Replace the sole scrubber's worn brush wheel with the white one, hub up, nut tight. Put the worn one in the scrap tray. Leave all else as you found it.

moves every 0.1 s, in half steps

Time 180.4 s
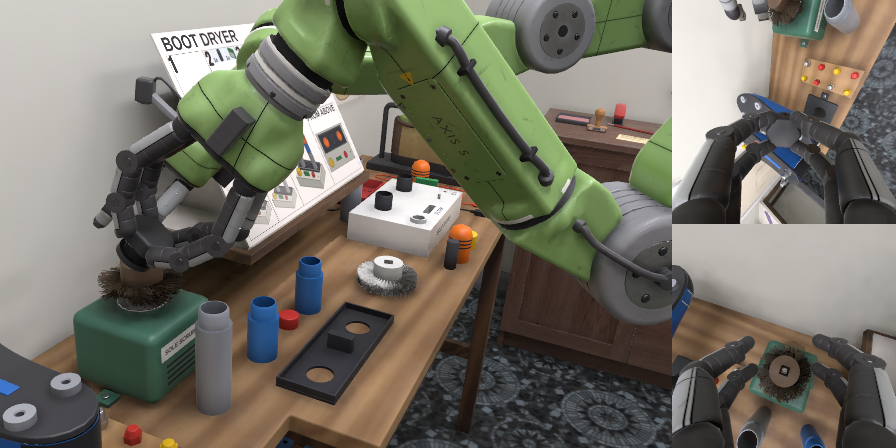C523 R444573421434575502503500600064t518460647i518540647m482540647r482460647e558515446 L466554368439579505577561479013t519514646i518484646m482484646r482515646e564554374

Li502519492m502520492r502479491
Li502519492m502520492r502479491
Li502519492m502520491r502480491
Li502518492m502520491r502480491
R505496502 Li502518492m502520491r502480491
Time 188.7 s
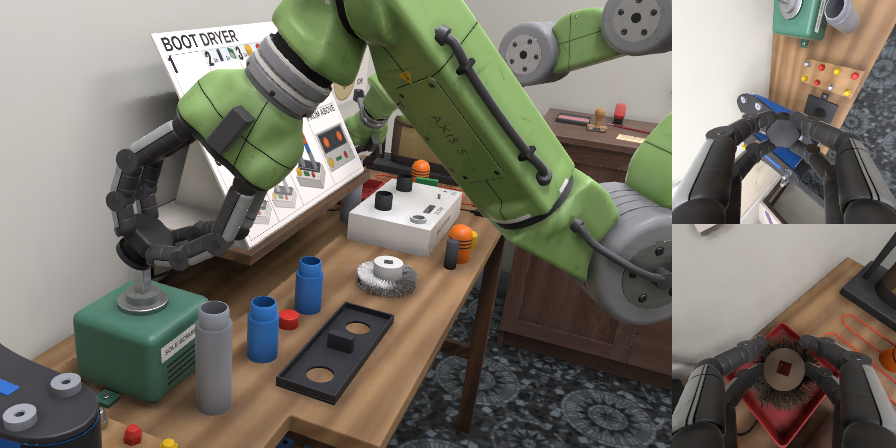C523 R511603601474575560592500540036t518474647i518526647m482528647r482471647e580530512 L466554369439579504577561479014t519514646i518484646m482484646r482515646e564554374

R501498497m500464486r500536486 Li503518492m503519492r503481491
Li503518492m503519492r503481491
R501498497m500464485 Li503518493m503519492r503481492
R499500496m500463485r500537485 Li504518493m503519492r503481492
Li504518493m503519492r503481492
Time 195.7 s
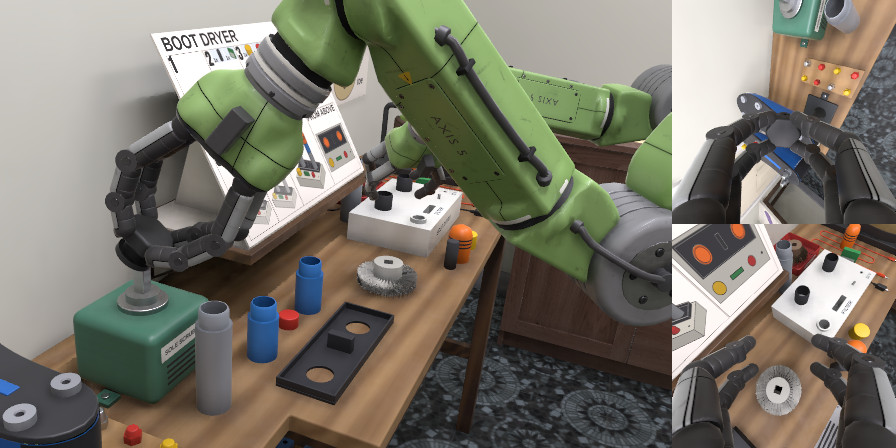C523 R527586501482577561596500529061t518461647i518539647m482539647r482461647e616539470 L466554369439579505577561479014t519514646i518484646m482484646r482515646e563554374

R492558449498488501500 Li504518492m504519492r504481492
R496566480 Li504518492m504519492r504481492
R500556496498498501500 Li504518493m504519492r504481492
R502536499 Li504518493m504519492r504481492
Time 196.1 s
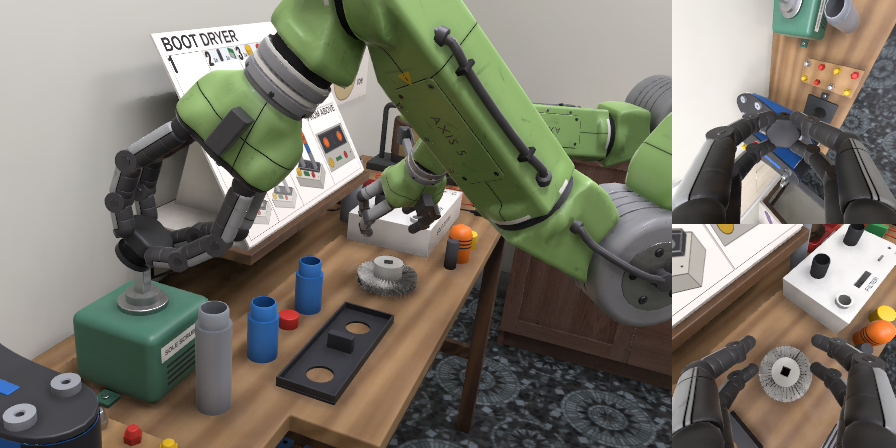C523 R526598494479577560594500534061t518461647i518539647m482539647r482461647e615543469 L466554369439579505577561479014t519514646i518484646m482484646r482515646e563554374

R502516499 Li504518493m504519492r504481492
Li505518492m504519492r504481492
Li505518492m505519492r505481492
R503500501 Li505518492m505519492r505481492
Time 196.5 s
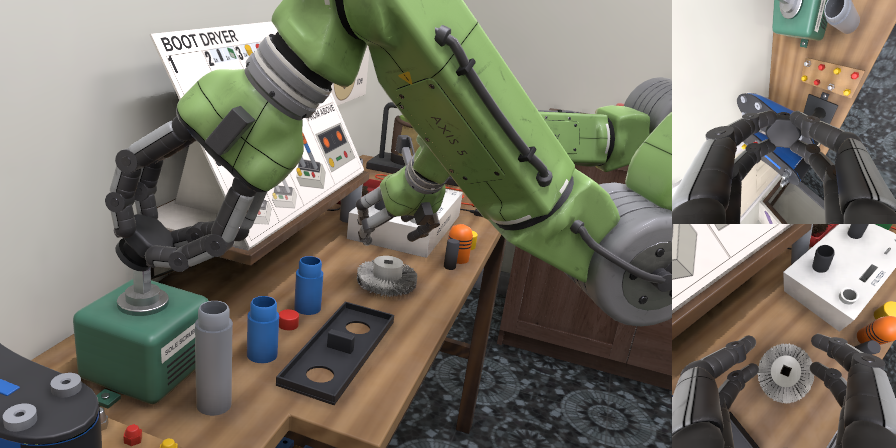C523 R526601494478578559594500534061t518461647i518539647m482539647r482461647e615543469 L466554369439579505577561479014t519514646i518484646m482484646r482515646e563554374

Li505518493m505519492r505481492
Li505518493m505519492r505481492
Li505518493m505519492r505481492
Li505518492m505519492r505481492
R503498503 Li505518492m505519492r505481492
Li505518492m505519492r505481492
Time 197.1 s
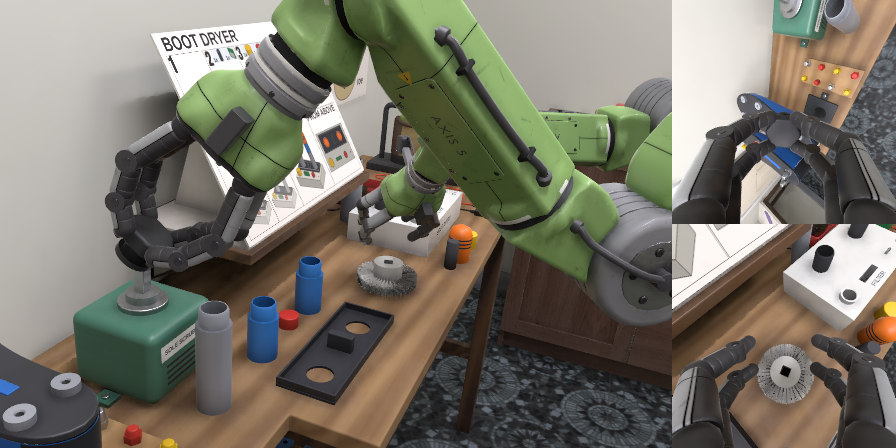C523 R526601494478578559594500534061t518461647i518539647m482539647r482461647e616543469 L466554369439579505577561479014t519514646i518484646m482484646r482515646e563554374

Li505518493m505519492r505481492
Li505518493m505519492r505481492
Li505518493m505519492r505481492
Rm500499500r500501500 Li505518492m505519492r505481492
R504510500 Li505518492m505519492r505481492
R504524499t500501500i500499500 Li505518492m505519492r505481492
R504536499t500503500i500495500m500496500r500504500 Li505518493m505519492r505481492
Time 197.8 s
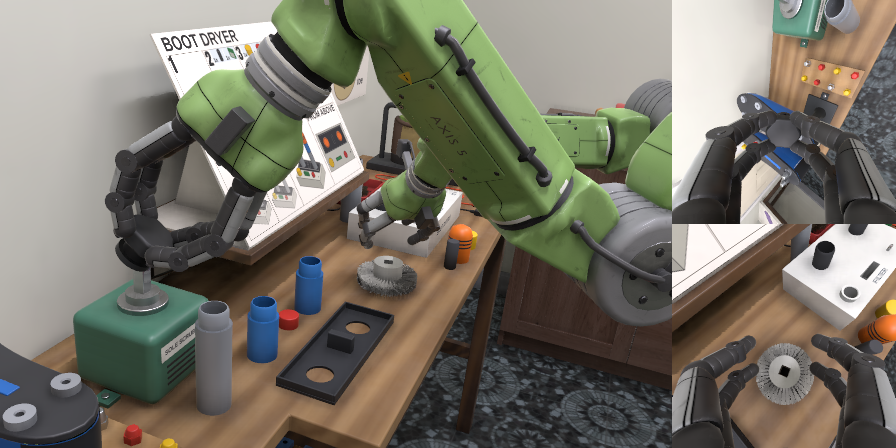C523 R526603494478578559594500534061t518461647i518539647m482539647r482461647e616544469 L466554369439579505577561479013t519514646i518484646m482484646r482515646e563554374

R504546499t500501500i500499500m500499500r500501500 Li505518493m505519492r505481492
R502544499t500505500i500495500m500494500r500506500 Li505518493m505519492r505481492
R502536499t500510500i500495500m500490500r500510500 Li505518492m505519492r505481492
R502522499t500511500m500489500r500511500 Li505518492m505519492r505481492
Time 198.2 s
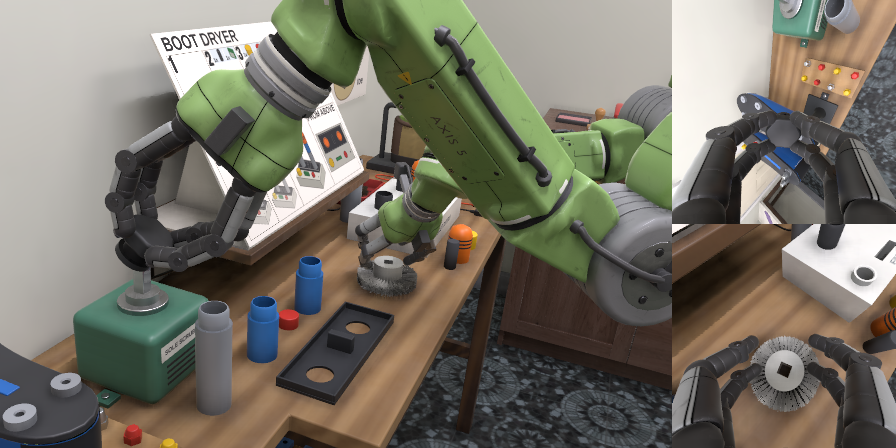C523 R526612494478578559594500534052t518467647i518534647m482534647r482466647e614546469 L466554369439579505577561479014t519514646i518484646m482484646r482515646e563554374

Rt500505500i500495500m500495500r500505500 Li505518492m505519492r505481492
Rt500503500i500495500m500500499r500499500 Li505518493m505519492r505481492
R504502500500500500500i500494500m500500499r500499500 Li505518493m505519492r505481492
Rt500508498i500490497m500489497r500512497 Li505518493m505519492r505481492
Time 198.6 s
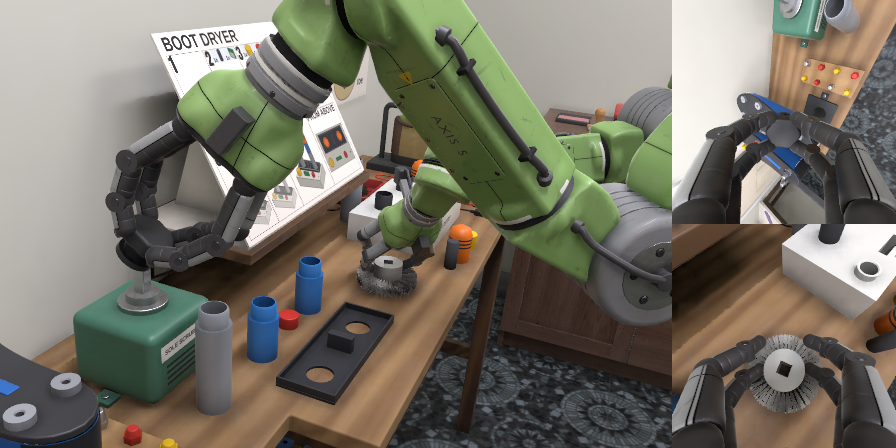C523 R526613494478577559594500534039t518473647i518529647m482531646r482469647e614547469 L466554369439579505577561479014t519514646i518484646m482484646r482515646e563554374

Rt500514495i500482494m500478494r500523493 Li505518492m505519492r505481492
Rt500517494i500478492m500473492r500528491 Li505518492m505519492r505481492
R503500501t500494502i500505502m500496501r500504500 Li505518492m505519492r505481492
R503490501m500496501 Li505518493m505519492r505481492
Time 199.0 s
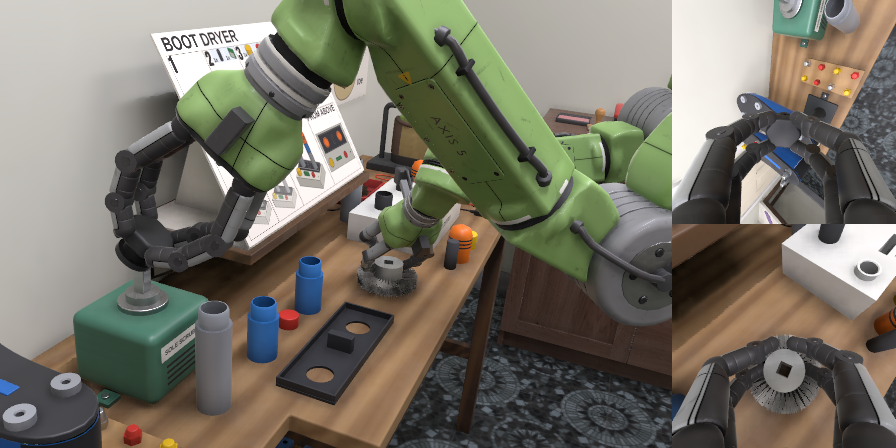C523 R526613494478577559594500534007t518487643i518511641m482529646r482471646e614547469 L466554369439579505577561479013t519514646i518484646m482484646r482515646e563554374

R503474501t500487504m500495501r500505500 Li505518493m505519492r505481492
R500448500m500493500r500507500 Li505518493m505519492r505481492
R500426500 Li505518492m505519492r505481492
R500410500m500492498r500508499 Li505518492m505519492r505481492
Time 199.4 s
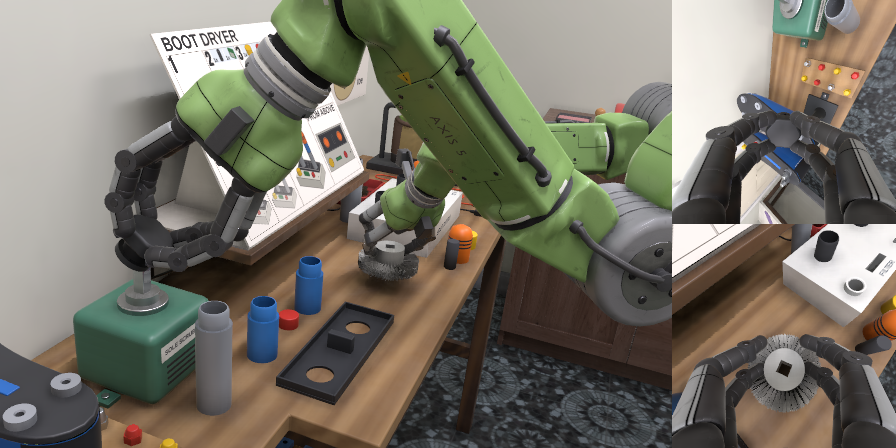C523 R526606494478577559594500535035t518474647i518525646m482530648r482470648e616544469 L466554369439579505577561479014t519514646i518484646m482484646r482515646e563554374

R503402501m500491498r500509498 Li505518492m505519492r505481492
R500396500r500510498 Li505518493m505519492r505481492
R499396498502500499500m500490498e493462499 Li505518493m505519492r505481492e500502500
R490400485499494498500m500490497r500511497 Li505518493m505519492r505481492
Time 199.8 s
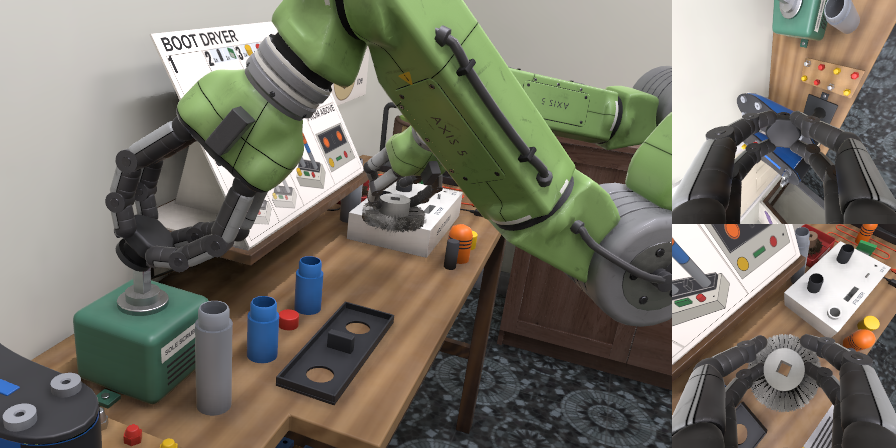C523 R526582493477577559594501535035t518474647i518526646m482530648r482470648e616538469 L466554369439579505577561479014t519514646i518484646m482484646r482515646e563554374

R476406469496486495500m500489497r500512497 Li505518492m505519492r505481492
R461428451495478493500m500488497r500513497 Li505518492m505519492r505481492
R450454436493472494500m500488497r500513497 Li505518492m505519492r505481492
R446478429493470494500m500487496 Li505518493m505519492r505481492
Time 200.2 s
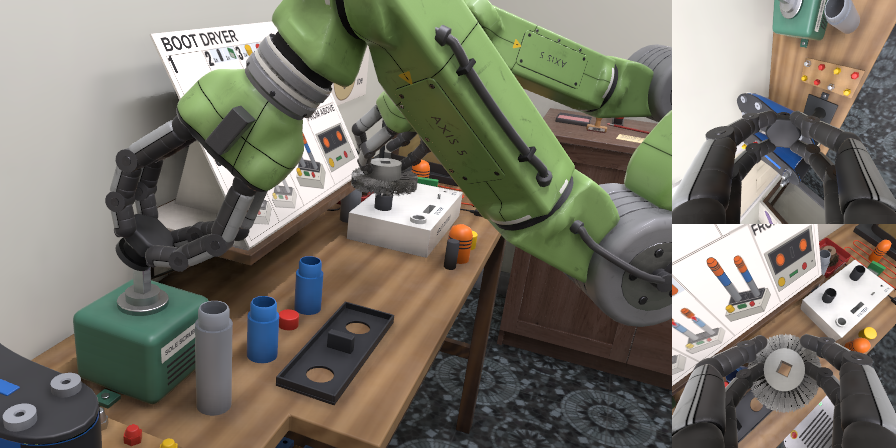C523 R518567483472580552587498549035t518474647i518526646m482530647r482471648e610532467 L466554369439579504577561479013t519514646i518484646m482484646r482515646e563554374

R446490429493468494500m500486496r500514496 Li505518493m505519492r505481492
R445498427492466497500m500486496r500515496 Li505518493m505519492r505481492
R446498429493466499500m500485496 Li505518492m505519492r505481492
R446498429493466499500r500516495 Li505518492m505519492r505481492
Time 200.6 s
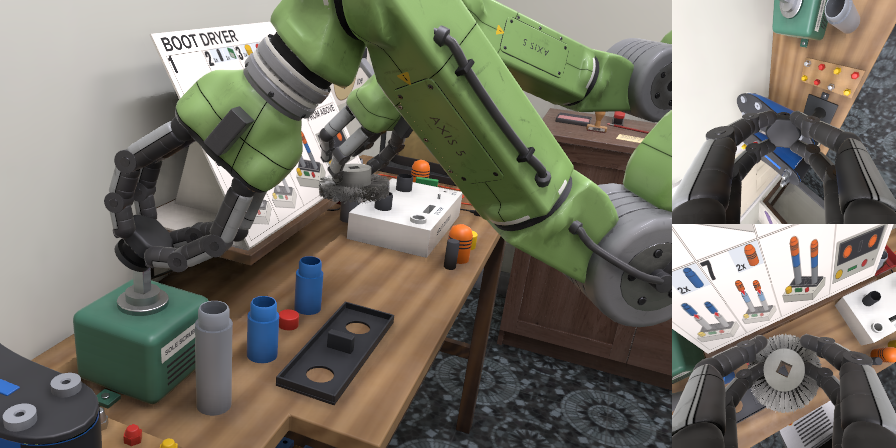C523 R505566468464584541573498568035t518474647i518526646m482529647r482471647e600530463 L466554369439579505577561479014t519514646i518484646m482484646r482515646e563554374

R446498429494466500500m500484496 Li505518492m505519492r505481492
R445498427496466501500r500517495 Li505518493m505519492r505481492
R446500429497466503500m500483496r500518495 Li505518493m505519492r505481492
R446500429495466504500 Li505518493m505519492r505481492
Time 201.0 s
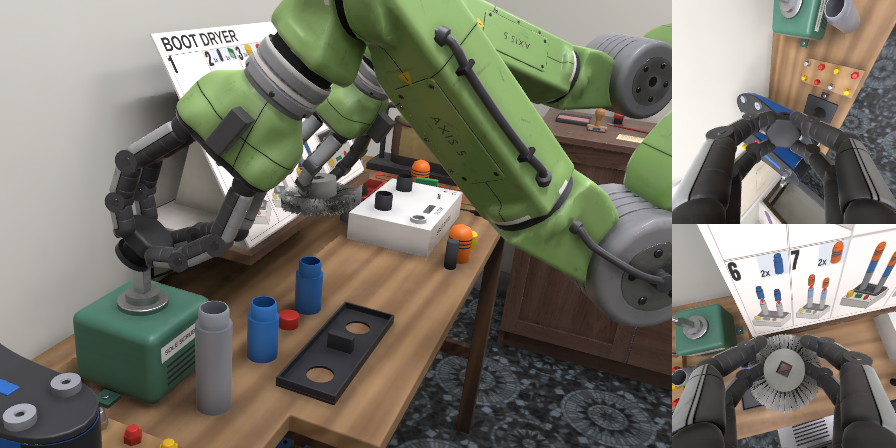C523 R492566452456585530554499584036t518474647i518526646m482529647r482471647e592529459 L466554368439579504577561479014t519514646i518484646m482484646r482515646e563554374

R442498431495466504500m500482495r500519494 Li505518492m505519492r505481492
R438498432498466505500m500481495 Li505518492m505519492r505481492
R434498434499466507500r500520494 Li505518492m505519492r505481492
R425500437499466509500m500480494 Li505518492m505519492r505481492
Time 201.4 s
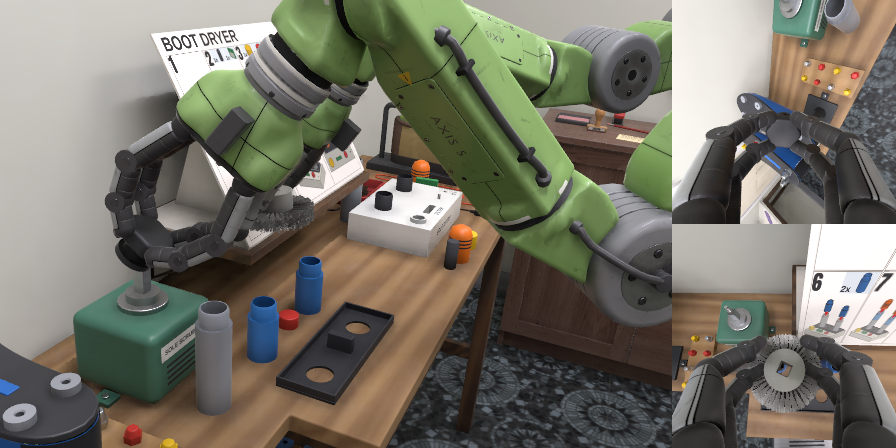C523 R478567437448584517533501595036t518474647i518526646m482529647r482471647e582526454 L466554368439579504577561479013t519514646i518484646m482484646r482515646e563554374

R418500442500466511500r500521494 Li505518493m505519492r505481492
R409498451500468511500m500479494 Li505518493m505519492r505481492
R402498460500470511500 Li505518493m505519492r505481492
R404498470500474511500m500478494r500522494 Li505518492m505519492r505481492
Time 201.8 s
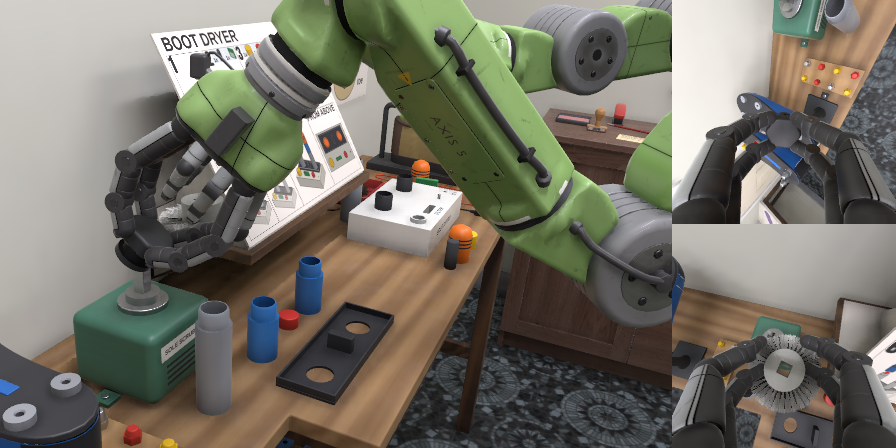C523 R458567425441580506510500599036t518474647i518526646m482529647r482471647e568520449 L466554368439579504577561479014t519514646i518484646m482484646r482515646e563554374

R413500477499478509500r500523493 Li505518492m505519492r505481492
R440506485499486507500m500477493 Li505518492m505519492r505481492
R472516494498492505500m500476493 Li505518492m505519492r505481492
R494516500500496504500r500524493 Li505518493m505519492r505481492
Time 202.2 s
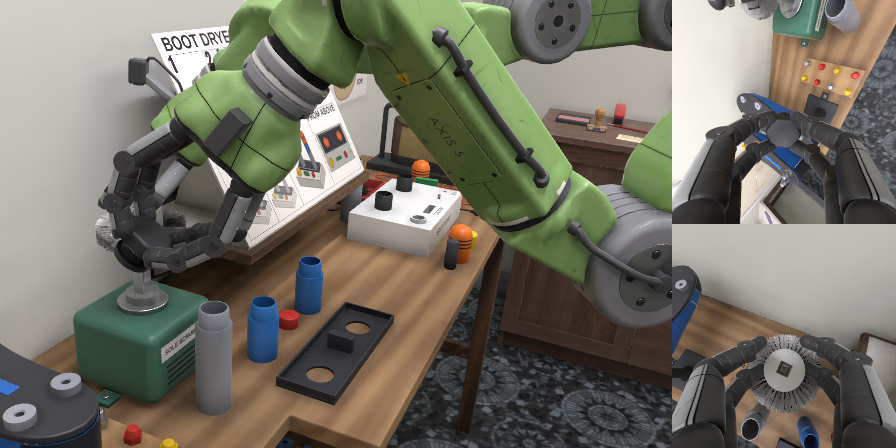C523 R444569421438578499499500600036t518474647i518526646m482529647r482471647e557513447 L466554368439579505577561479013t519514646i518484646m482484646r482515646e563554374

R501508504m500475493 Li505518493m505519492r505481492
Rr500525492 Li505518493m505519492r505481492
Rm500475492 Li505518492m505519492r505481492
Rm500474492r500526492 Li505518492m505519492r505481492
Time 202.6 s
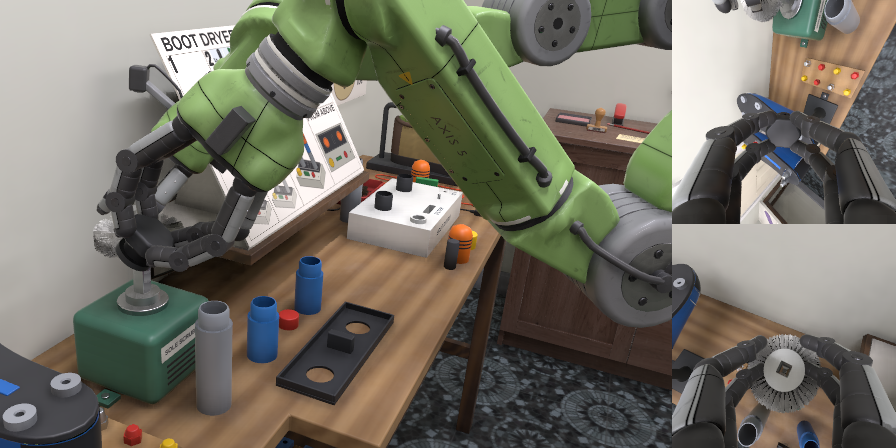C523 R444570421437577499498500600036t518474647i518526646m482529647r482471647e557514447 L466554369439579505577561479014t519514646i518484646m482484646r482515646e563554374

Rr500527492 Li505518492m505519492r505481492
Rm500473491 Li505518492m505519492r505481492
Rr500528491 Li505518493m505519492r505481492
Rm500472491 Li505518493m505519492r505481492
R505496502 Li505518493m505519492r505481492
Rr500529490 Li505518492m505519492r505481492
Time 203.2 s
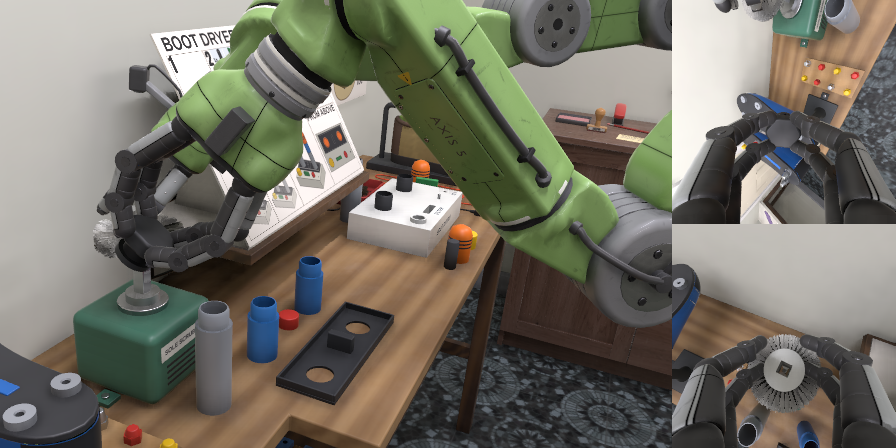C523 R444570421437577499498500600036t518474647i518526646m482529647r482471647e557514447 L466554368439579505577561479014t519514646i518484646m482484646r482515646e563554374

Rm500471490 Li505518492m505519492r505481492
Rr500530490 Li505518492m505519492r505481492
R504496500m500470490 Li505518492m505519492r505481492
R504498500r500531489 Li505518493m505519492r505481492
R504506500500496500500m500469489 Li505518493m505519492r505481492
R503514501500494500500 Li505518492m505519492r505481492
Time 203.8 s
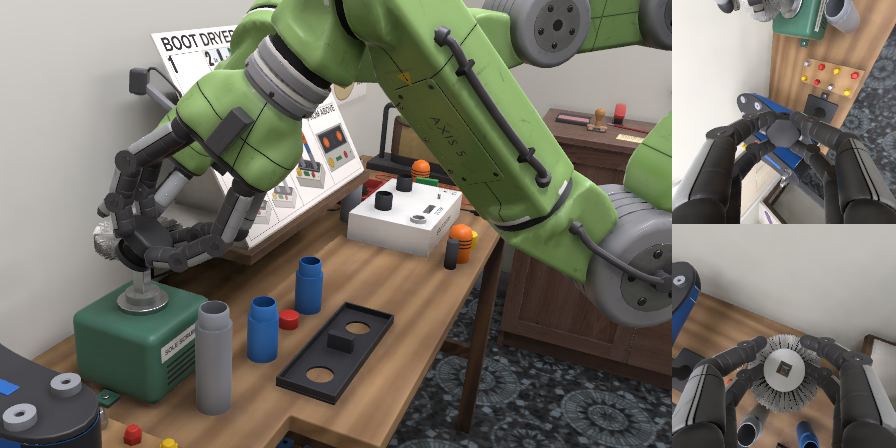C523 R444571421437577498497500600036t518474647i518526646m482529647r482471647e557514447 L466554368439579505577561479014t519514646i518484646m482484646r482515646e563554374

R503522501r500532488 Li505518492m505519492r505481492
R503524501m500468488 Li505518492m505519492r505481492
R505526502 Li505518492m505519492r505481492
R504526500m500467488r500533488 Li505518493m505519492r505481492
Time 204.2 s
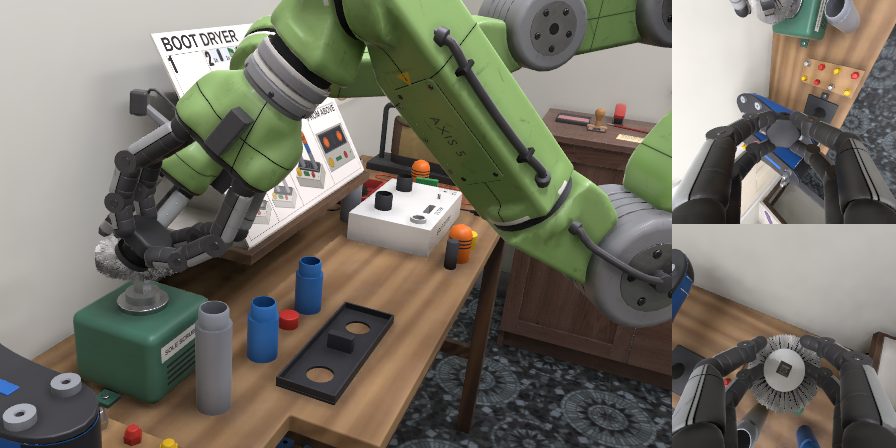C523 R444576421437577497496500600036t518474647i518526646m482529647r482471647e556515447 L466554368439579505577561479013t519514646i518484646m482484646r482515646e563554374

R504530500r500533487 Li505518493m505519492r505481492
R505530502r500534487 Li505518493m505519492r505481492
R503528503m500466487 Li505518492m505519492r505481492
R505524502 Li505518492m505519492r505481492
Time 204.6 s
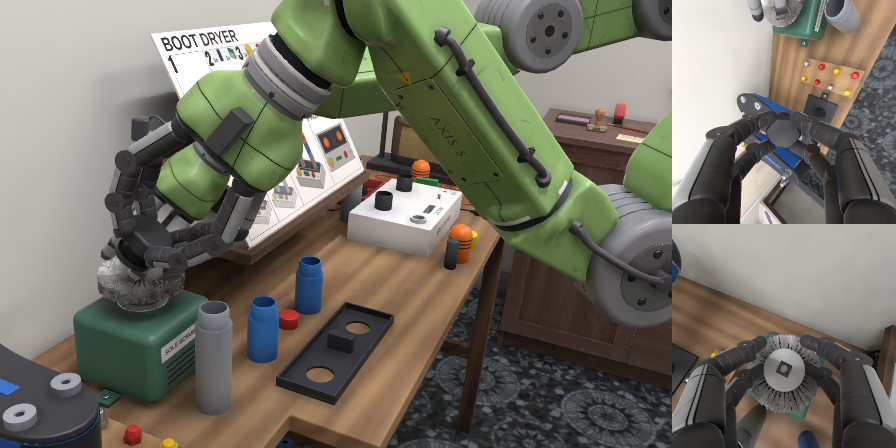C523 R444584421437577497496500600036t518474647i518526646m482529647r482471647e555516447 L466554368439579505577561479014t519514646i518484646m482484646r482515646e563554374

R504510500r500535486 Li505518492m505519492r505481492
Rm500465486 Li505518492m505519492r505481492
Li505518492m505519492r505481492
Rr500536485 Li505518493m505519492r505481492
Rt500495500i500505500m500468487r500532487 Li505518493m505519492r505481492
Rt500490500i500510500m500474490r500526489 Li505518493m505519492r505481492
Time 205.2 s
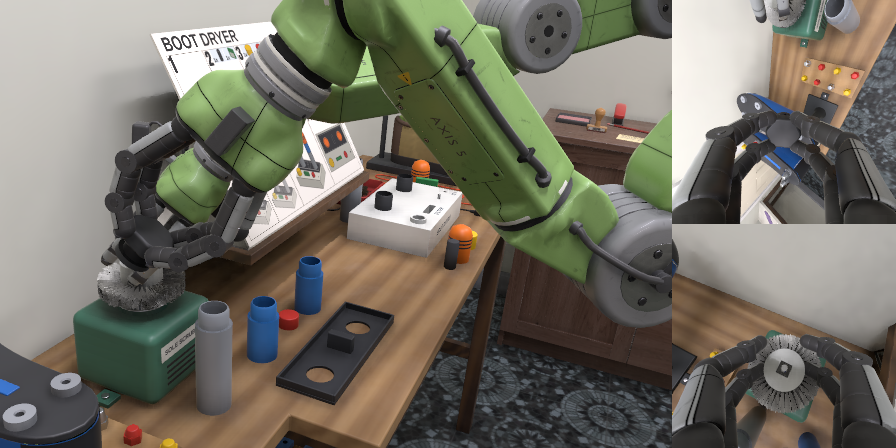C523 R444585421437577497496500600037t518473647i518526647m482529647r482471647e555516447 L466554368439579505577561479014t519514646i518484646m482484646r482515646e563554374

R503498503t500485500i500515500m500481492r500520492 Li505518492m505519492r505481492
Rt500487500i500514500m500485494r500516493 Li505518492m505519492r505481492
Ri500509500m500487495r500514494 Li505518492m505519492r505481492
Rm500490496r500511495 Li505518492m505519492r505481492
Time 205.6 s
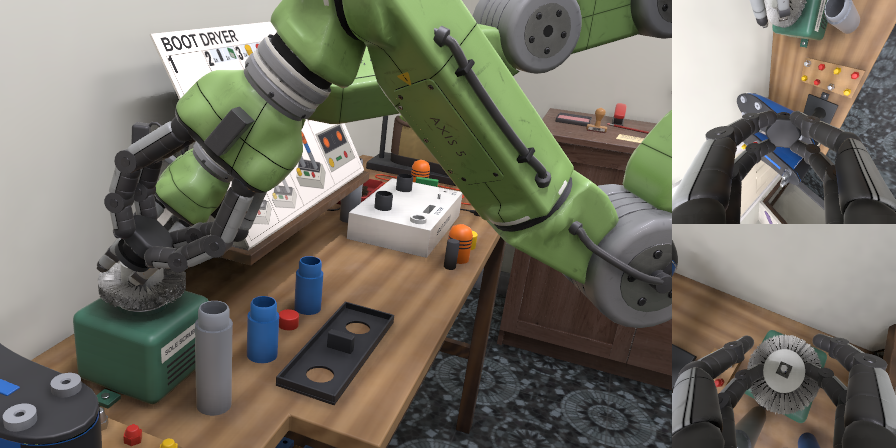C523 R444585421437577497496500600067t518458647i518541647m482529645r482471645e555516447 L466554368439579505577561479013t519514646i518484646m482484646r482515646e563554374

Rm500492497r500509497 Li506518492m505519492r505481492
Rm500494498r500506498 Li506518493m506519492r506481492
Rm500497499r500504499 Li506518493m506519492r506481492
Rm500499500r500502500 Li506518493m506519492r506481492
Rm500502500r500499500 Li506518492m506519492r506481492
Rm500504501r500497501 Li506518492m506519492r506481492
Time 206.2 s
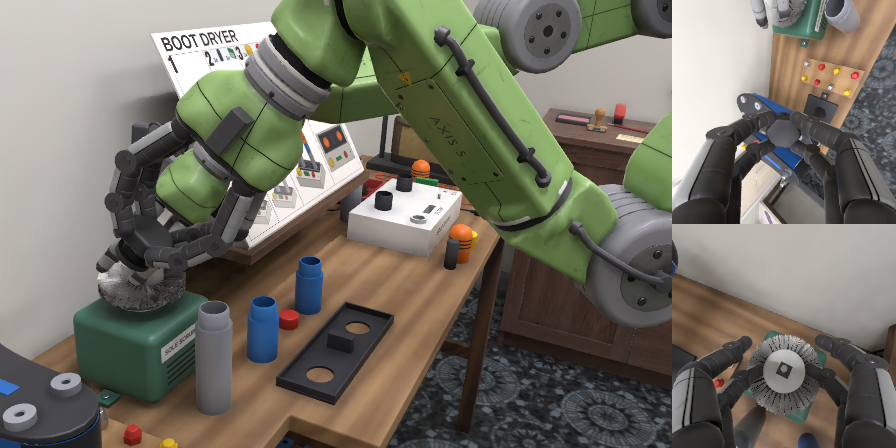C523 R444585421437577497496500600069t518457647i518542647m482531645r482469645e555516447 L466554368439579505577561479014t519514646i518484646m482484646r482515646e563554374

Rm500506501r500495501 Li506518492m506519492r506481492
Rm500508501r500493502 Li506518492m506519492r506481492
Rm500509501r500491501 Li506518492m506519492r506481492
R504498500r500492501 Li506518493m506519492r506481492
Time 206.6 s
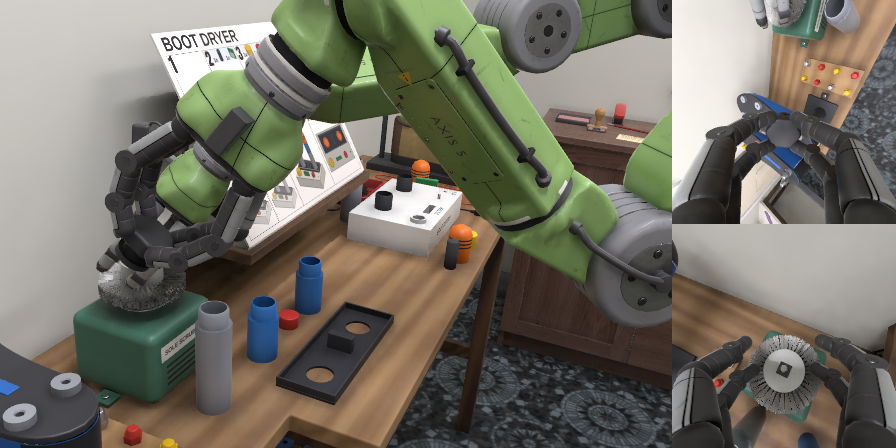C523 R444585421437577497496500600069t518457647i518542647m482538646r482463646e555516447 L466554368439579505577561479013t519514646i518484646m482484646r482515646e563554374

Li506518493m506519492r506481492
Rm500502500 Li506518493m506519492r506481492
Li506518492m506519492r506481492
Li506518492m506519492r506481492
Rr500498500 Li506518492m506519492r506481492
Li506518492m506519492r506481492
Li506518492m506519492r506481492
R503494503 Li506518493m506519492r506481492
R503480503 Li506518493m506519492r506481492
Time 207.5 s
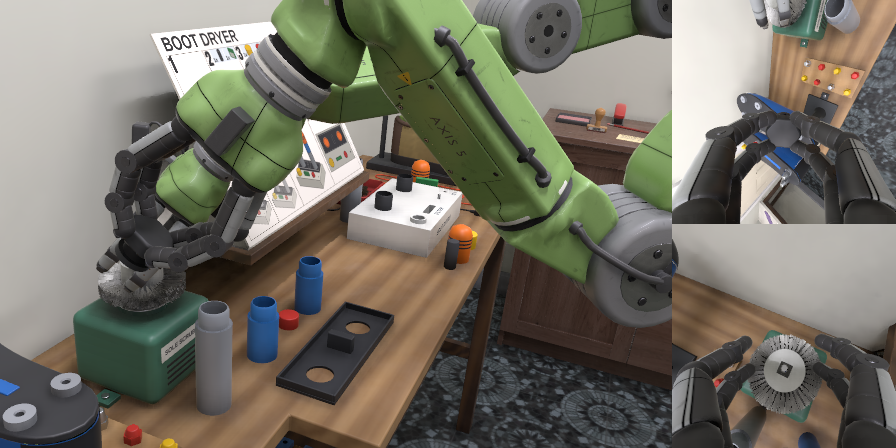C523 R444585421437577497496500600069t518457647i518542647m482542646r482457647e555516447 L466554368439579505577561479013t519514646i518484646m482484646r482515646e563554374

R505460502 Li506518493m506519492r506481492
R512438502r500501500 Li506518492m506519492r506481492
R524428505 L502498506i506518492m506519492r506481492
R556438512500498500500 L498500516500498496500i506518492m506519492r506481492
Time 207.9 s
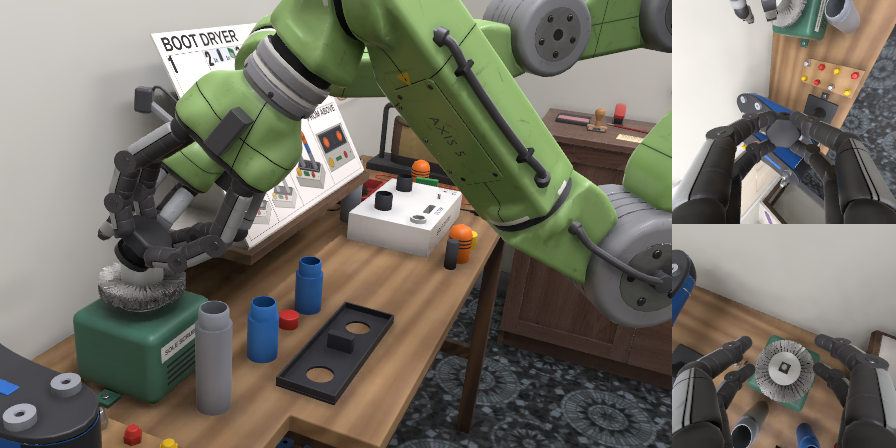C523 R446574421436577497496500600069t518457647i518542647m482543646r482457647e559517448 L466554369439579505577561479014t519514646i518484646m482484646r482515646e563554374

R587456517 L491504532502496488500i506518492m506519492r506481492
R606470522499496498500 L481508555503494481500i506518492m506519492r506481492
R609478523 L474510573503492475500i506518493m506519492r506481492
R609484523502496499500 L468514586502492469500t498485493i506520491m506521491r506479490
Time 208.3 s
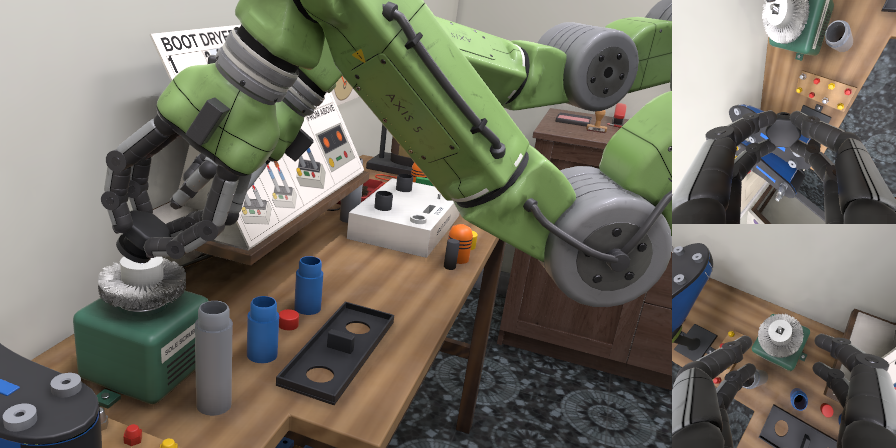C523 R466566425437577495493501600069t518457647i518542647m482543646r482457647e579528454 L462557379450586504585550484013t519514646i518484646m482484646r482515646e555550377

R610484522 L465516594502492467500t498483492i506523490m506524489r506476489
R610484522501498497500 L465516596502490467500t498481490i506526487m506527487r506473486
R608484521501496497500e590506531 L465516596502490467500i506526487m506527487r506473486e457472526
R599484520 L465516594502490467500i506526488m506527487r506473487
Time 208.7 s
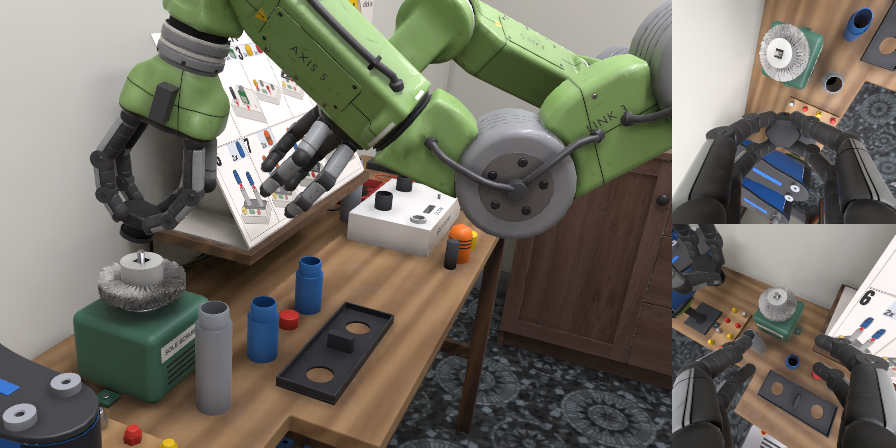C523 R489562429437577494490500600069t518457647i518542647m482543646r482457647e599533461 L455562399472596502596528491013t519513645i518484646m482484646r482515646e538540387

R585488518499498498500 L464516592501490465500i505527487m505528486r505473486
R561492512 L465518590500490468500t498481490i505527486m505528485r505472485
R540496508 L473526578500490474500i505527486m505529485r505472485
R519498503 L482532552500494485500i505528486m505529485r505472485
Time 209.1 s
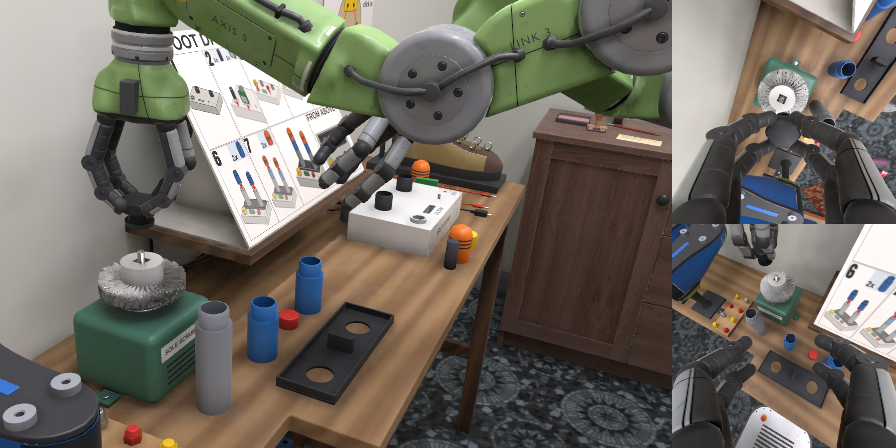C523 R503560432437577492489501599069t518457647i518542647m482543646r482457647e611533465 L449567418497600499600503499012t519513645i518484646m482484646r482514646e522523397

L493538525502498495500i505528486m505529485r505471485
L499536507t498480490i505528486m505529485r505471485
L502528499503500501500i505528486m505529485r505471485
L503514497t498481491i506527487m505528486r505472486
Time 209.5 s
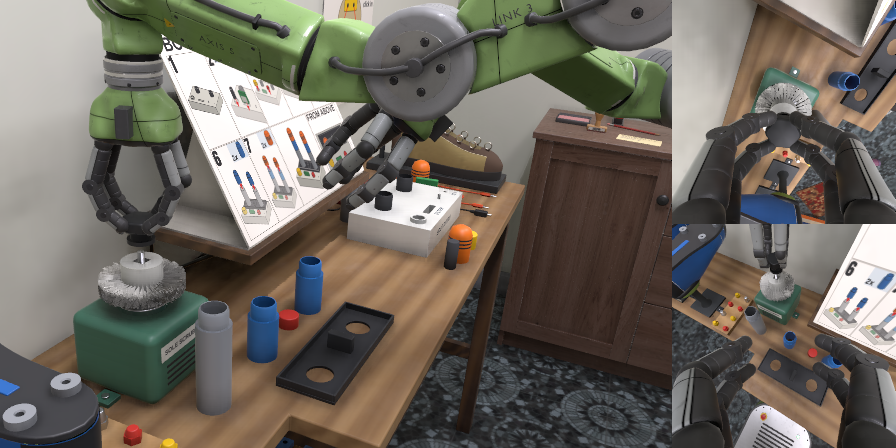C523 R503560432437578493489501599069t518457647i518542647m482543646r482457647e612533465 L447574422500600500600500500012t519513645i518484646m482484646r482514646e521521399

Lt498487494i506519492m506520491r506480491
Li506519492m506520491r506480491
Li506519492m506520491r506480491
Li506519492m506521491r506480491
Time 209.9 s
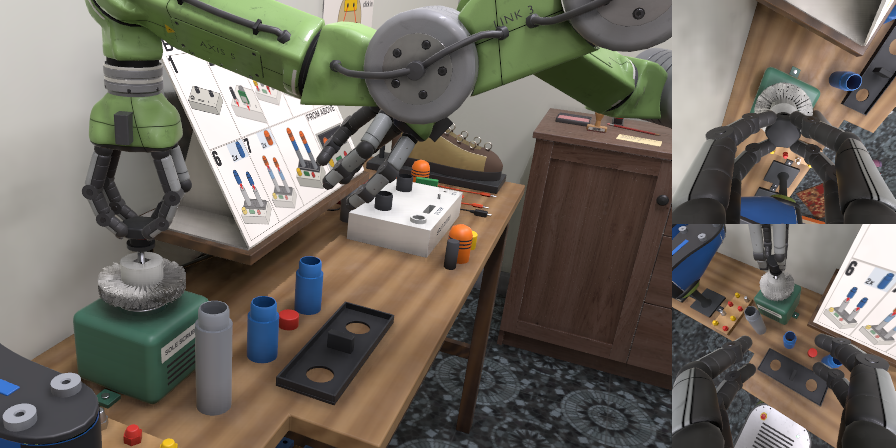C523 R503561432437578493489501599069t518457647i518542647m482543646r482457647e611533465 L447575421500600500600500499013t519513645i518484646m482483646r482515646e521522399

Li506519492m506521491r506480491
R502500499 L504498499i506519492m506521491r506480491
Li506519492m506521491r506480492
R502500499 L502498499i506519492m506521491r506480492
Li506519492m506521491r506480491
Li506519492m506520491r506480491
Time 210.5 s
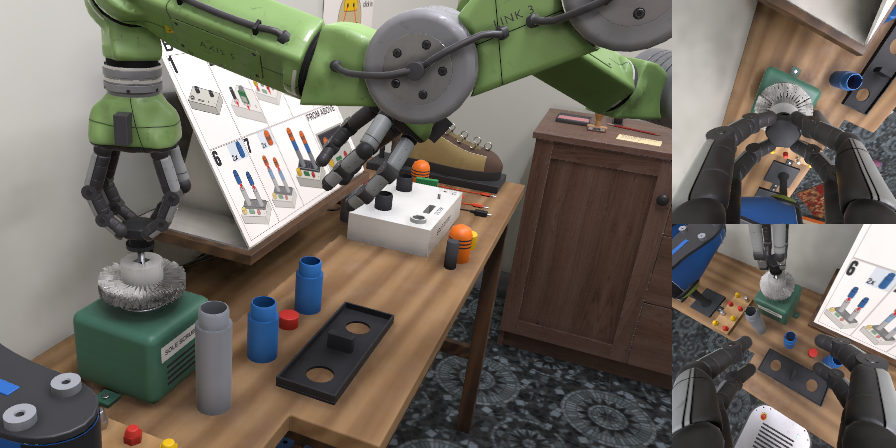C523 R503561432437578493489501599069t518457647i518542647m482543646r482457647e611533465 L447575421500600500600500499013t519513645i518484646m482484646r482515646e521522399

Li506519492m506520491r506480491
L504502500i506519492m506520491r506480491
L504506499i506519492m506520491r506480491
L504508499i506519492m506520491r506480491
L504506500i506519492m506520491r506480491
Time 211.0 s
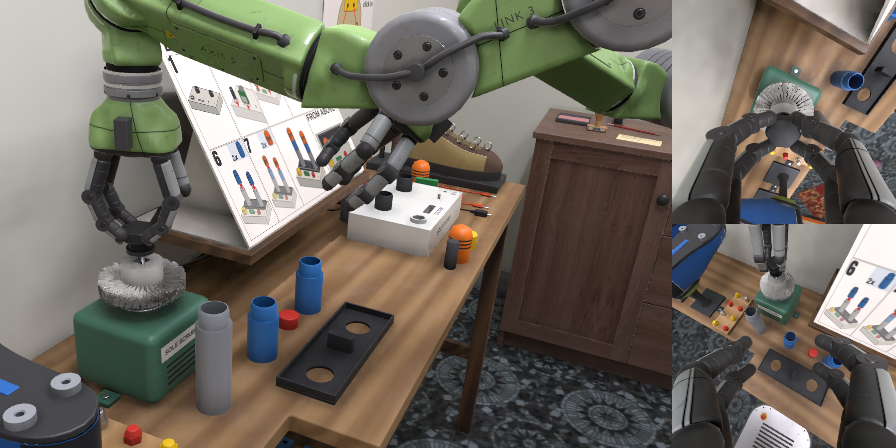C523 R503561432437578493489501599069t518457647i518542647m482543646r482457647e611533465 L447576421500600500600500500013t519513645i518484646m482484646r482515646e521522398

L504506500i506519492m506520491r506480491
L503508501i506519492m506520491r506480491
L503508501i506519492m506520491r506480491
L504506500i506519492m506520491r506480491
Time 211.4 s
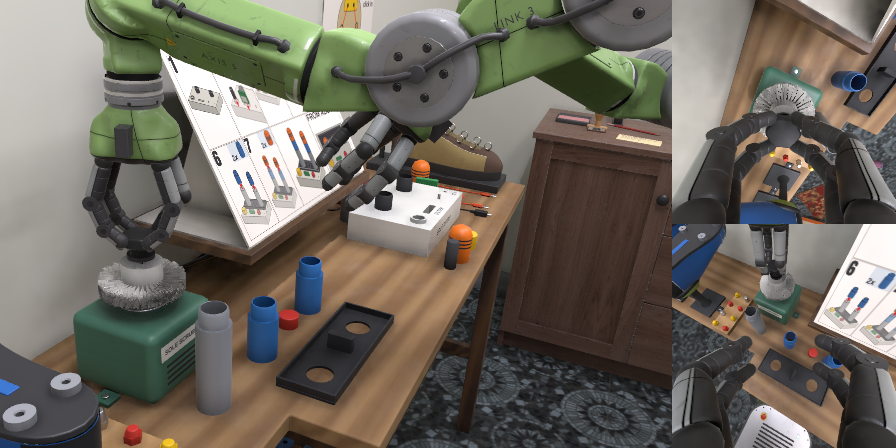C523 R503561432437578493489501599069t518457647i518542647m482543646r482457647e611533465 L447578421500600500600500499013t519513645i518484646m482484646r482515646e521522399

L504506499t498485493i506521490m506522490r506478490
Lt498483492i506525488m506526488r506475488
Lt498481490i506528486m506529485r506472485
Lt498480490i506528486m506529485r506472485
Li506528486m506529485r506472485
